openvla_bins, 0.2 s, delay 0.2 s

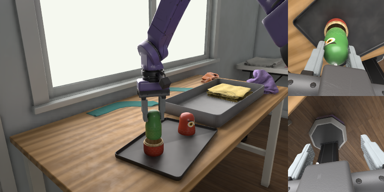R 563 -129 788, 2 95 30, 94 -12 32, 94. L 30 65 732, 2 95 30, 99 -7 15, 44. Base. Camera 418, -2 -95 -30

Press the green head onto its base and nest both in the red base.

128 128 128 128 128 128 255 128 138 132 128 128 128 93 128 128 128
